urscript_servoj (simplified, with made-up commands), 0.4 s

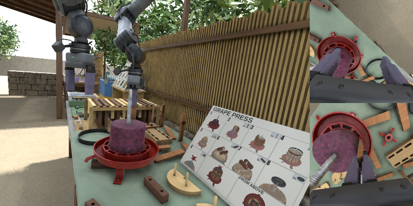R joints 48 23 -116 99 -51 -44 -10, 204 -95 247, 0 0 -100, -19 -98 0, 11. L joints 57 13 -98 77 -67 -27 21, 400 40 310, 0 0 -100, 78 -63 0, 94. Torso joints 785. Base. Camera 228 695 396, -15 -97 -18, -99 14 9
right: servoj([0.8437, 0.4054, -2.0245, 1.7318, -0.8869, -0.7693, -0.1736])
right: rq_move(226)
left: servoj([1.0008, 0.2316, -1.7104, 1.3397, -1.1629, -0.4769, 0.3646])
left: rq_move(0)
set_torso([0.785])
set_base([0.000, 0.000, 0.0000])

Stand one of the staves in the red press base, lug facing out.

right: servoj([0.8305, 0.3959, -2.0349, 1.6967, -0.8507, -0.7619, -0.2043])
right: rq_move(255)
set_base([0.000, 0.000, -0.0001])
